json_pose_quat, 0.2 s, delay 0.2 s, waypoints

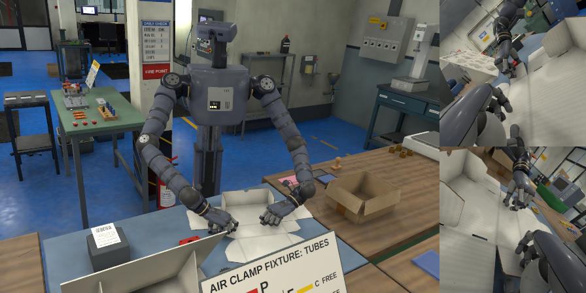R 593 -61 2, 3 19 -98, 27 94 19, 29, tips 16 16 107, 16 77 107, 6 43 74, -10 40 66, -22 39 60. L 583 124 10, 11 -34 -93, -26 90 -36, 12, tips 17 -28 106, 17 -66 108, 6 -43 74, -10 -40 66, -21 -39 60. Base. Camera 1612 -345 851, -89 21 -41, 20 98 6
{"right": {"position": [0.593, -0.061, 0.002], "rotation": [0.002, 0.139, 0.985, 0.098], "gripper": 0.029, "thumb": [0.016, 0.016, 0.107], "index": [0.016, 0.077, 0.107], "middle": [0.006, 0.043, 0.074], "ring": [-0.010, 0.040, 0.066], "little": [-0.022, 0.039, 0.060]}, "left": {"position": [0.583, 0.124, 0.010], "rotation": [0.029, -0.140, 0.973, -0.179], "gripper": 0.012, "thumb": [0.017, -0.028, 0.106], "index": [0.017, -0.066, 0.108], "middle": [0.006, -0.043, 0.074], "ring": [-0.010, -0.040, 0.066], "little": [-0.021, -0.039, 0.060]}, "base": [0.000, 0.000, 0.000]}

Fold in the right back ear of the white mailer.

{"right": {"position": [0.592, -0.019, 0.032], "rotation": [-0.002, 0.139, 0.986, 0.090], "gripper": 0.023, "thumb": [0.016, 0.022, 0.106], "index": [0.017, 0.073, 0.107], "middle": [0.006, 0.043, 0.073], "ring": [-0.010, 0.040, 0.065], "little": [-0.022, 0.039, 0.058]}, "left": {"position": [0.583, 0.122, -0.002], "rotation": [0.026, -0.140, 0.973, -0.181], "thumb": [0.017, -0.027, 0.107], "middle": [0.006, -0.044, 0.075]}, "base": [0.000, 0.000, 0.001]}
